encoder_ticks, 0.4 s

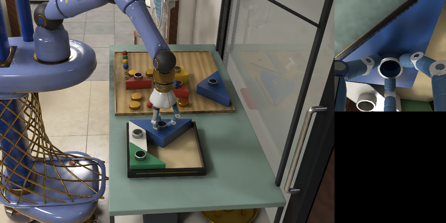R joints 27 56 -30 74 31 58 5, 472 -396 908, 1 1 -100, 39 -92 0, 31, tips 0 -23 146, 21 12 145, -20 12 146. Torso joints 585. Base. Camera 315 -1566 1796, 12 81 -58, 99 -11 5
2353,2688,1702,2890,2396,2704,2103,31,0,-23,146,21,12,145,-20,12,146,585,0,0,2048

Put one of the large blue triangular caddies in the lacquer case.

2354,2693,1705,2888,2398,2701,2103,18,0,-24,146,22,12,145,-22,12,146,585,0,0,2048
